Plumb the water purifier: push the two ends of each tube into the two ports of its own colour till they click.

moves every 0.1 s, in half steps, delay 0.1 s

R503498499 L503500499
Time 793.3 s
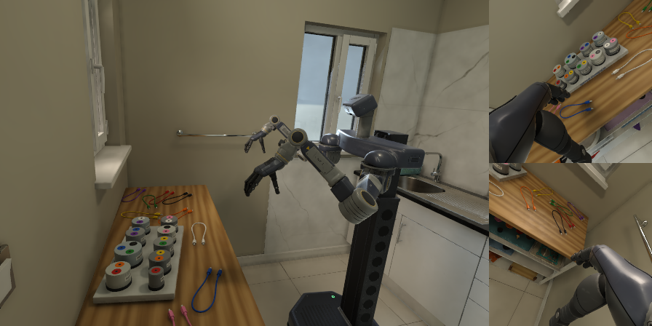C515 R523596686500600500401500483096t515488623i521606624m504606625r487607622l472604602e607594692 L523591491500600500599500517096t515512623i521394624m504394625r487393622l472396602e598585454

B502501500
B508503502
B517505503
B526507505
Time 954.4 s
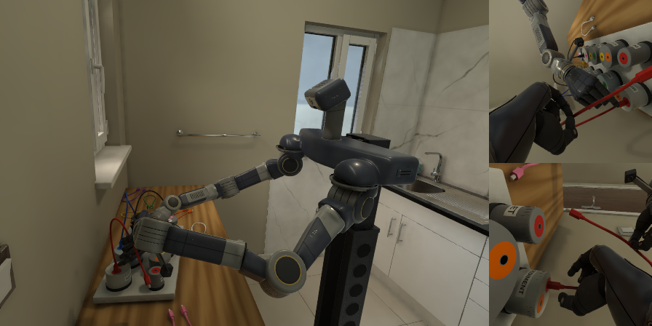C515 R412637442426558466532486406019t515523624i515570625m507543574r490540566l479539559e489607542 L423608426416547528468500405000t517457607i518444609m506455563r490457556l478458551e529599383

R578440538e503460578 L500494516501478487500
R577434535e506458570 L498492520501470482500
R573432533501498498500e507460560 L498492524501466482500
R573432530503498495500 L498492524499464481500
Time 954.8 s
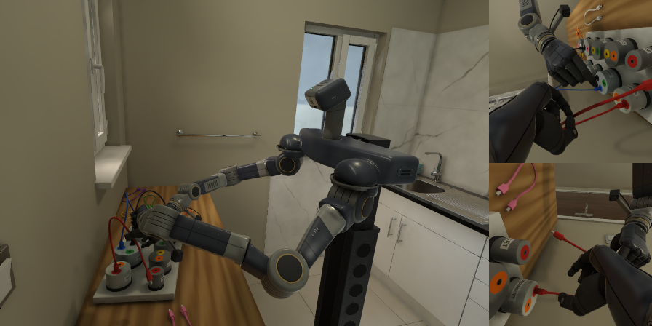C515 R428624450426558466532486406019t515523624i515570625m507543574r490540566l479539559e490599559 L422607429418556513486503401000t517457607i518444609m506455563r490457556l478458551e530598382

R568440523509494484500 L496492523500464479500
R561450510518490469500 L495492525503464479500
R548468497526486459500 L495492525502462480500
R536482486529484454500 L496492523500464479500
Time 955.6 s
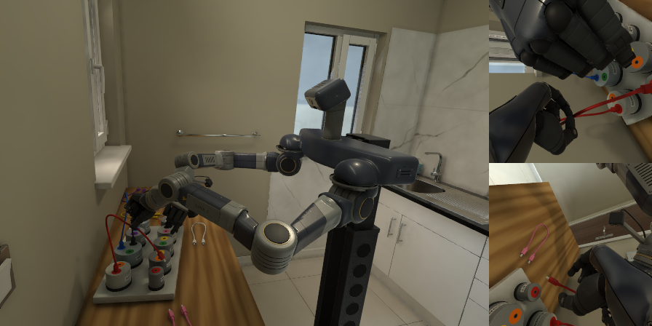C515 R448612451465591478543495410019t515523624i515570625m507543574r490540566l479539559e483579556 L420605437439576478535500406000t517457607i518444609m506455563r490457556l478458551e523582383

hold
hold
hold
hold
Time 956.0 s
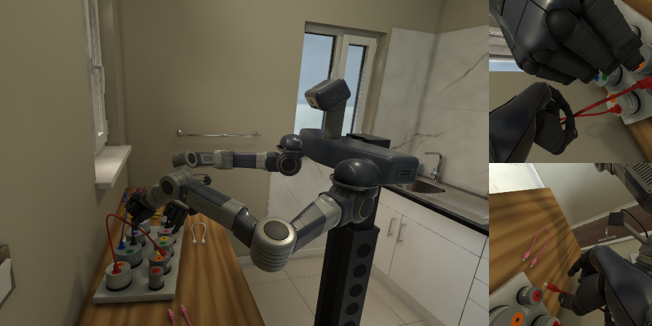C515 R449612451467592478544494410019t515523624i515570625m507543574r490540566l479539559e482578554 L420605437440576477536500407000t517457607i518444609m506455563r490457556l478458551e522581384

R503500499
hold
L504500500
hold
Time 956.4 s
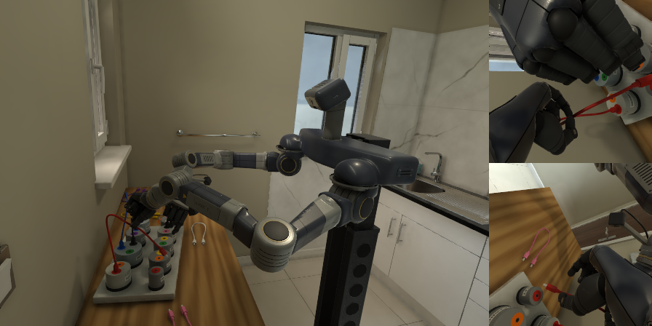C515 R449612451467592478544494410019t515523624i515570625m507543574r490540566l479539559e482578554 L420605437440576477536500407000t517457607i518444609m506455563r490457556l478458551e522581384

hold
R500502500t500498500i500502500
R486518492495500501500t500496500i500504500
R473536482488502505500
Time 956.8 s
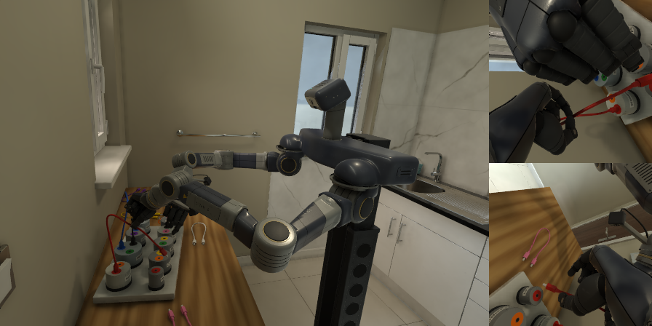C515 R448612451467592478544494410020t515522624i515571625m507543574r490540566l479539559e482578553 L420605437440576477536500407000t517457607i518444609m506455563r490457556l478458551e522581384

R468544479488502505500t500498500
R471542479491500504500
R474538481495500501500
R478532483
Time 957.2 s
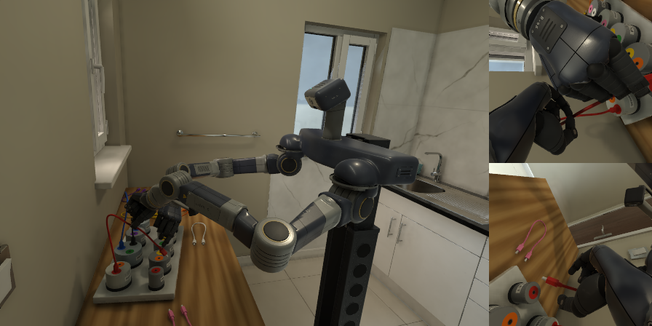C515 R441622446465589471544488411024t515520624i515574625m507544574r490540566l479539559e483587550 L420605437440576477536500407000t517457607i518444609m506455563r490457556l478458551e522581384

R489516491
R498504499
hold
hold
R503496499t500505500i500496500
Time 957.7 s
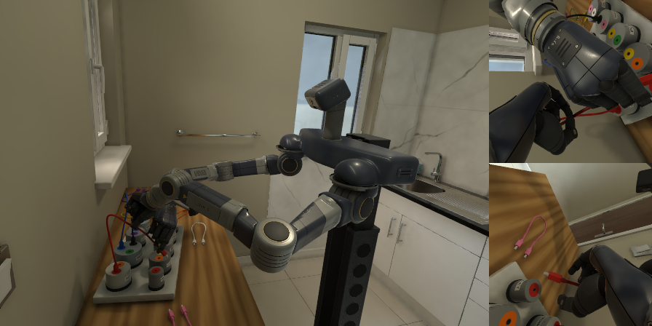C515 R439625444465589471543488411024t515520624i515574625m507544574r490540566l479539559e483590547 L420605437440576477536500407000t517457607i518444609m506455563r490457556l478458551e522581383

R502496497
Rt500505500
Rt500504500i500496500
Rt500503500
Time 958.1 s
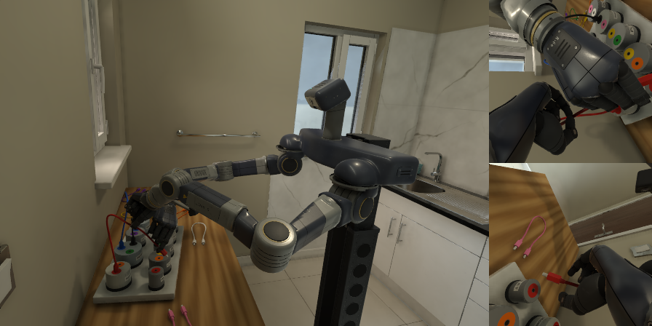C515 R438625444465589471543488411017t515525624i515570625m507544574r490540566l479539559e482590546 L420605437440576477536500407000t517457607i518444609m506455563r490457556l478458551e522581384

Rt500503500i500496500
Rt500504500i500496500
Ri500496500
Rt500504500i500496500
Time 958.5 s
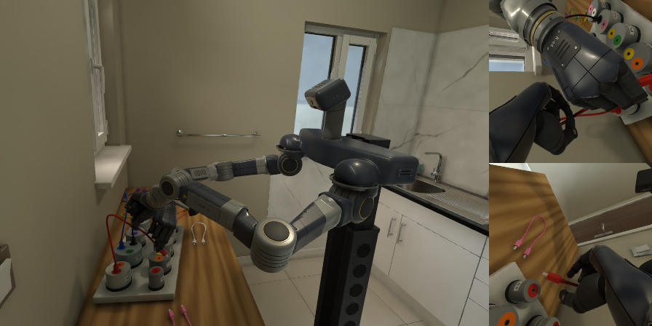C515 R438625444465589471543488411011t515529624i515566625m507544574r490540566l479539559e482589546 L420605437440576477536500407000t517457607i518444609m506455563r490457556l478458551e522581384

Rt500503500i500496500
Rt500503500i500496500
Rt500504500i501496500
Ri501496500
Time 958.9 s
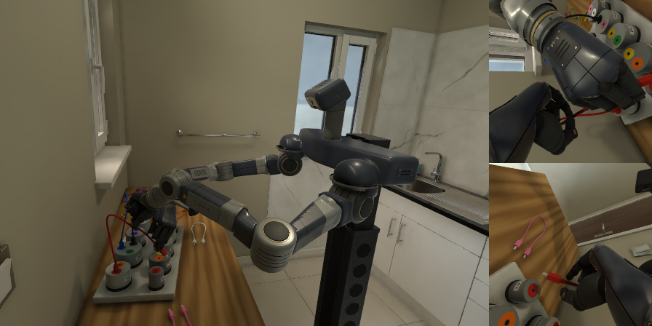C515 R438625444465589471543488411005t515532624i515562625m507544574r490540566l479539559e482589546 L420605437440576477536500407000t517457607i518444609m506455563r490457556l478458551e522581384

Rt500504500i501496500
Rt500504500i500496500
Rt500504500i500496500
Rt499504500i500496500
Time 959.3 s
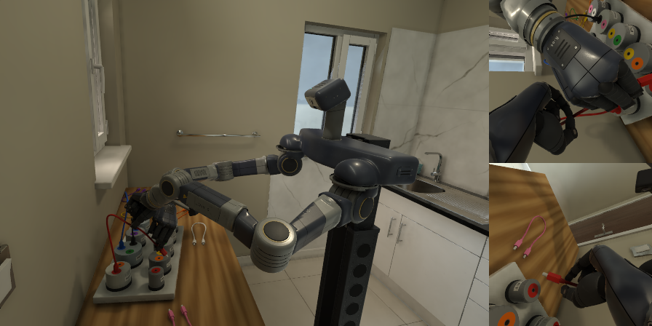C515 R438625444465589471543488411000t516537624i516557625m507544574r490540566l479539559e482589546 L420605437440576477536500407000t517457607i518444609m506455563r490457556l478458551e522581384

Rt499504500i500496500
Rt500505500i501495500
Rt500506500i501494499
Rt500508499i501493498
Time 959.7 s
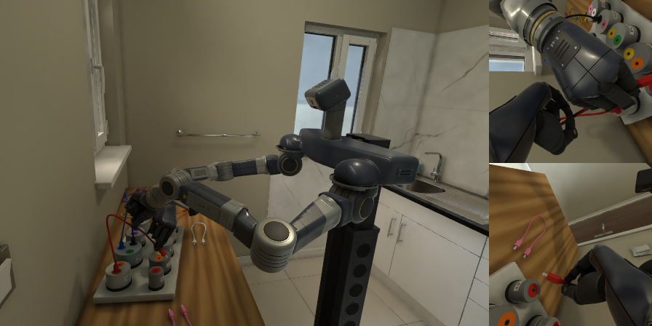C515 R438625444465589471543488411000t515538625i516555627m507544574r490540566l479539559e482589546 L420605437440576477536500407000t517457607i518444609m506455563r490457556l478458551e522581384

Rt500509499i501492498
Rt500508497i501491497 Lt504478482i505523482m500500501r500500501
Rt501513495i503485495m500500497r500500497l500500498 Lt502493492i502509492m500501505r500501504l501502503
Rt501515495i503482494 Lt500510499i499493497m500499508r500502508l501501505
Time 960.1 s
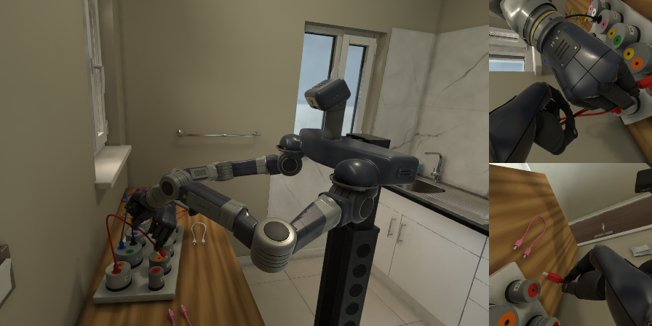C515 R438625444465589471543488411000t515540626i516555627m507544574r490540566l479539559e482589546 L420605437440576477536500407000t517458607i519444609m506455563r490458556l478458551e522581383

Rm500500497r500500497l501500497 Lt500516499i499488498m500501510r500501505l501502507
Rm500500497r500500497 Lt499519501i498486500
Rm500500497r500500497l501501498 Lt500512501i499492501r500500502l500502503
Rm500500497l500500498 Lt500503500l500500502
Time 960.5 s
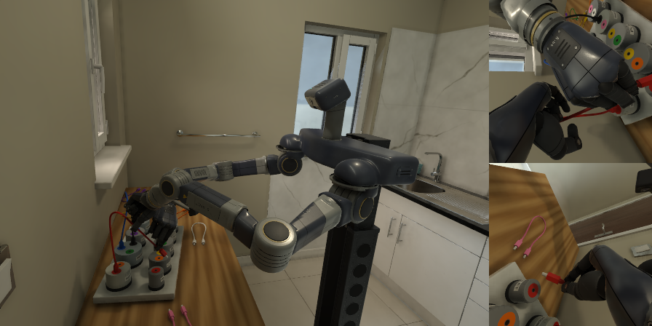C515 R438625444465589471543488411000t515540626i516554626m507544570r490540562l479539556e482589546 L420605437440576477536500407015t517474606i517432607m506457573r490459563l479460558e522581384

Rt501516495i503484494m500500497r500500497l500500498 Li500501500r500500502l500500501
Ri503483494m500500497l500500498 L512486503r500500502
Rt501517494m500500497r500501497l500500498 L527466509
Ri503482493m500500497l500501498 L538460490
